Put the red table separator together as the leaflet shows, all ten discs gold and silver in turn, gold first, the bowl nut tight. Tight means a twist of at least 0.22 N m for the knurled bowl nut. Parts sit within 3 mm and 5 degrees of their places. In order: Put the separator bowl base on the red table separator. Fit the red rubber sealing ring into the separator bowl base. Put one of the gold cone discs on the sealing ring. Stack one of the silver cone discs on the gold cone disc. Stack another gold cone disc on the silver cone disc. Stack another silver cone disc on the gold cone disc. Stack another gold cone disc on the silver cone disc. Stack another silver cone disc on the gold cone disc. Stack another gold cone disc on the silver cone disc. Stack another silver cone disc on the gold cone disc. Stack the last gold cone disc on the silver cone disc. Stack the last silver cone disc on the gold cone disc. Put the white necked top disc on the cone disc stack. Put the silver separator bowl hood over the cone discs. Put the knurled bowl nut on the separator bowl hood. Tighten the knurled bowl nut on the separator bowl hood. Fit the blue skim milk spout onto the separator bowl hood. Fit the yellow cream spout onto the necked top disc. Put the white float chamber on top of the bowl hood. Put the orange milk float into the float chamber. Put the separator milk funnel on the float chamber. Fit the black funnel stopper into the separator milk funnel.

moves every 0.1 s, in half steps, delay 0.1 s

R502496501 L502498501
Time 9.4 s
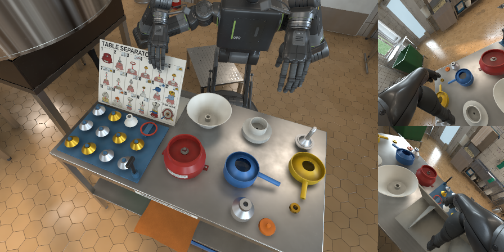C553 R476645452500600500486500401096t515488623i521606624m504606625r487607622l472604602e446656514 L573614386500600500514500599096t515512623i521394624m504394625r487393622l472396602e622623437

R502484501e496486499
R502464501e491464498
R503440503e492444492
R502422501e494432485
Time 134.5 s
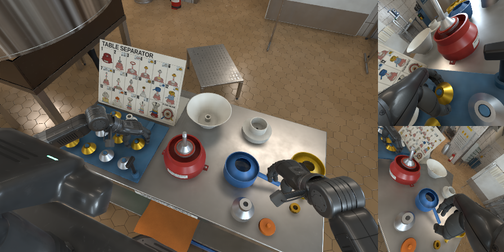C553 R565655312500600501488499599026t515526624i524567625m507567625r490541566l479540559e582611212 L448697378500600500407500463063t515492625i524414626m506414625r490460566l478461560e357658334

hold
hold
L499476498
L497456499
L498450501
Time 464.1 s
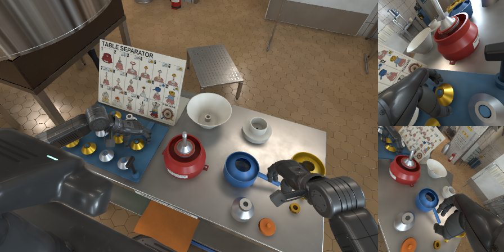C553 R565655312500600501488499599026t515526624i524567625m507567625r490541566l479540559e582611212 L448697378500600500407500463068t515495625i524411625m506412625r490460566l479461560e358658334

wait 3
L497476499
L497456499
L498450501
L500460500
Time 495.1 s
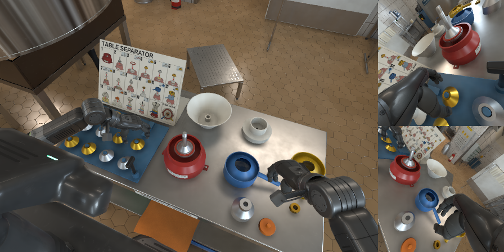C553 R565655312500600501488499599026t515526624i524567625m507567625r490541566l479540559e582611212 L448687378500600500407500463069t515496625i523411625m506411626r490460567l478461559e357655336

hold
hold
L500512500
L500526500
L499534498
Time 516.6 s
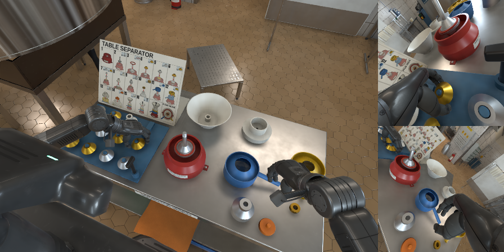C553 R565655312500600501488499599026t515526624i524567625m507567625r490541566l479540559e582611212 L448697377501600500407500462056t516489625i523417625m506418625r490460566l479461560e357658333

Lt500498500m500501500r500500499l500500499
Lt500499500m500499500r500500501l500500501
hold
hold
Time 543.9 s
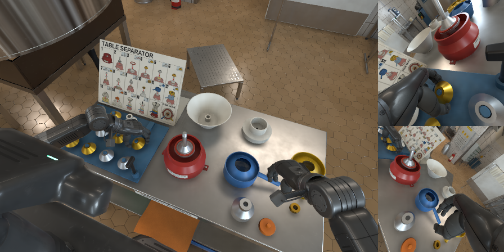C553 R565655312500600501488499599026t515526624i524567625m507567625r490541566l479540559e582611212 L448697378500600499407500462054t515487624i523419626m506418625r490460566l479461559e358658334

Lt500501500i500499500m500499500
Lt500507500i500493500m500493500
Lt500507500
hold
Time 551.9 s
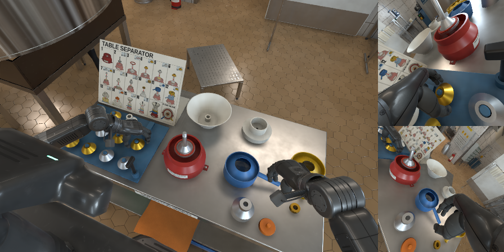C553 R565655312500600501488499599026t515526624i524567625m507567625r490541566l479540559e582611212 L448697378500600500407500463066t515494625i523413625m506413625r490460566l479461560e357658334

hold
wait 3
L500478500
L500458500
L500450500
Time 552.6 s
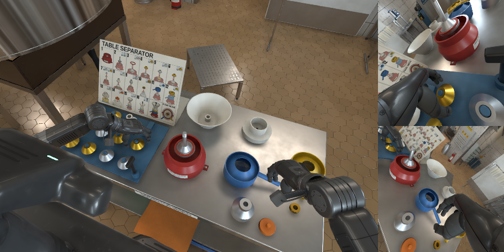C553 R565655312500600501488499599026t515526624i524567625m507567625r490541566l479540559e582611212 L448696378500600500407500463068t515495624i523412625m506411625r490460566l479461560e357658334

L499458498
L497474499
L498490501
hold
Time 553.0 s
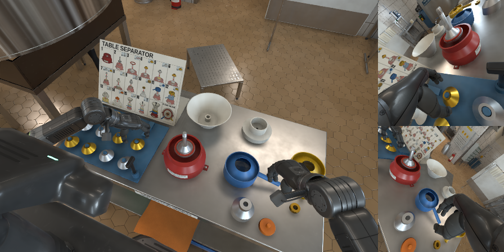C553 R565655312500600501488499599026t515526624i524567625m507567625r490541566l479540559e582611212 L448687377500600500407500463068t515495624i523412625m506411625r490460566l479461560e357655336

hold
L500512500
L500524500
L500534500
L498536501
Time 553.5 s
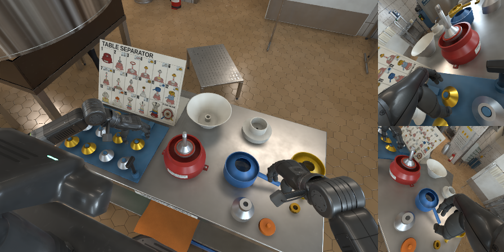C553 R565655312500600501488499599026t515526624i524567625m507567625r490541566l479540559e582611212 L448689378500600500407500463068t515495624i523412625m506411625r490460566l479461560e357656336

L497532499
L499524498500498500500
L500514500
hold
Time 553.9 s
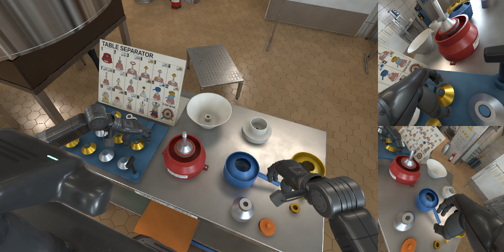C553 R565655312500600501488499599026t515526624i524567625m507567625r490541566l479540559e582611212 L448696377500600500407500463068t515495624i523412625m506411625r490460566l479461560e357658334

hold
hold
Lt500495500i500505500m500505500
hold
Lt500495500i500505500m500505500
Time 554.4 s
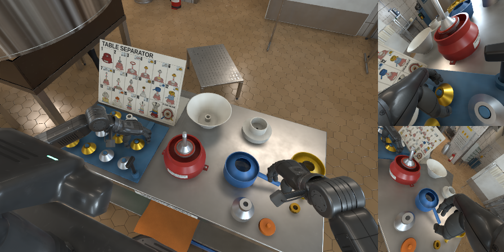C553 R565655312500600501488499599026t515526624i524567625m507567625r490541566l479540559e582611212 L448697378500600500407500462063t515493625i523414625m506414625r490460566l479461560e358658334

Lt500501500i501500500m500501500
Lt500498500i500501500m500502500r500500499l500500499
Lt500499500i500502500m500502500r499500500l499500500
Lt500498500i500501500r500500499l499500500
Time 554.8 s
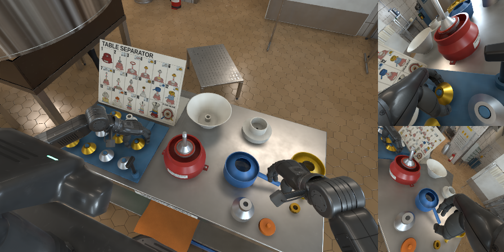C553 R565655312500600501488499599026t515526624i524567625m507567625r490541566l479540559e582611212 L448697378500600500407500462058t515490625i524417625m506417625r490460566l479461559e358658334

Lt500497500i500502500m500502500r500500499l500500499
Lt500499500i500501500m500501500r500500501l501500500
Lt500497500i500502500m500502500r500500499l501500499
Lt500499500i501500500m500499500r500500501l501500501
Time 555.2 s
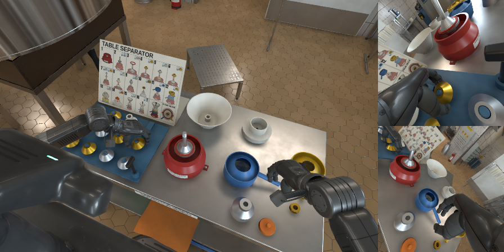C553 R565655312500600501488499599026t515526624i524567625m507567625r490541566l479540559e582611212 L448697378500600500407500462054t515488625i524419625m506419626r490460565l478461559e358658334

Li500499500m500499500l500500501
Li500499500
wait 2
Lt500506500i500495500m500494500
Lt500508500i500493500m500493500
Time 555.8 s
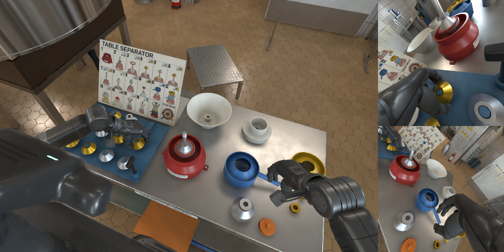C553 R565655312500600501488499599026t515526624i524567625m507567625r490541566l479540559e582611212 L448697378500600500407500462054t515487625i524418625m506419625r490460566l478461560e358658334

Lm500494500
hold
hold
hold
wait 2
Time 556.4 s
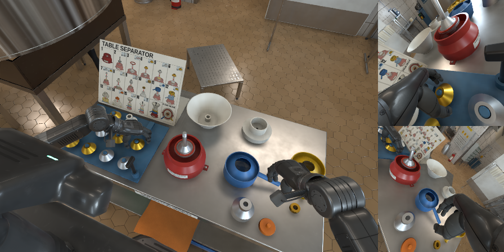C553 R565655312500600501488499599026t515526624i524567625m507567625r490541566l479540559e582611212 L448697378500600500407500462069t515495625i524412625m506411626r490460566l478461560e358658334

L498478501
L498456501
L498450501
L500458500
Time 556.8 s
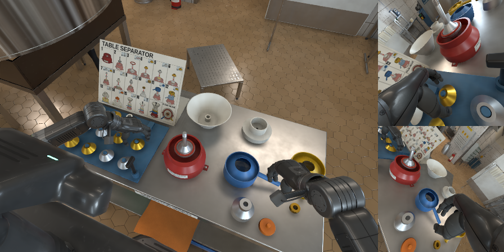C553 R565655312500600501488499599026t515526624i524567625m507567625r490541566l479540559e582611212 L448692378500600500407500462069t515495625i524412625m506411626r490460566l478461560e357657335

L500474500
hold
hold
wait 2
L498510501
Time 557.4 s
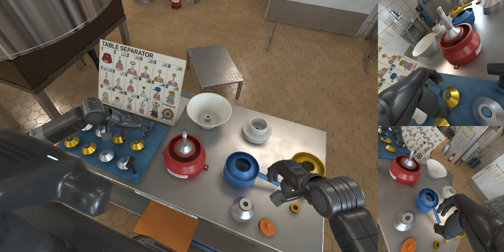C553 R565655312500600501488499599026t515526624i524567625m507567625r490541566l479540559e582611212 L448687378500600500407500462069t515495625i524412625m506411626r490460566l478461560e357655336

L498524501
L499534498
L500536500
L498532501500502500500
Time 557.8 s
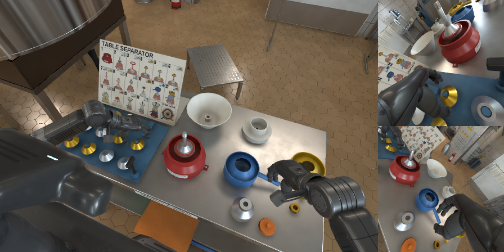C553 R565655312500600501488499599026t515526624i524567625m507567625r490541566l479540559e582611212 L448692378500600500407500462069t515495625i524412625m506411626r490460566l478461560e357657335

L498524501
L497512499
L500504500
hold
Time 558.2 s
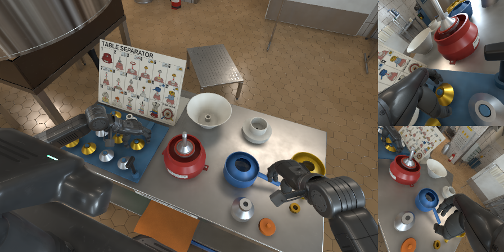C553 R565655312500600501488499599026t515526624i524567625m507567625r490541566l479540559e582611212 L448697378500600500407500463069t515495625i524412625m506411626r490460566l478461560e357658334

hold
Lt500498500i500502500m500503500
Lt500496500i500505500m500505500
Lt500496500m500505500
Lt500496500i500505500m500505500
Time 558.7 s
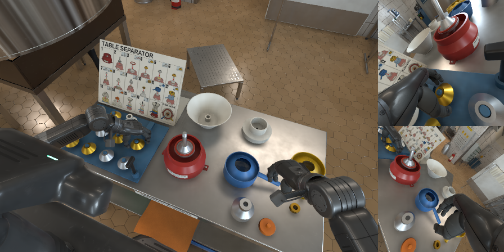C553 R565655312500600501488499599026t515526624i524567625m507567625r490541566l479540559e582611212 L448697378500600500407500463063t515493625i524415625m506415626r490460566l478461560e358658334

Lt500496500
Lt500501500i499500500m500501500
Lt500498500i500501500m500502500r500500499l501500499
Lt500498500i500502500r500500498l501500498
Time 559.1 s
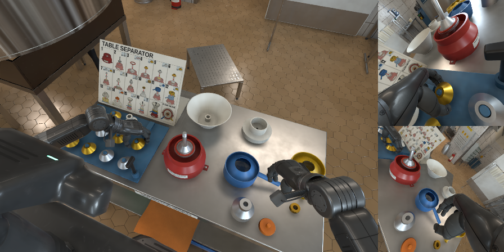C553 R565655312500600501488499599026t515526624i524567625m507567625r490541566l479540559e582611212 L448697378500600500407500463057t515491625i523418625m506418626r490460566l478461560e358658334

Lt500499500i500501500m500501500r500499500l501500500
Lt500498500m500499500r500500501l500500501
hold
hold
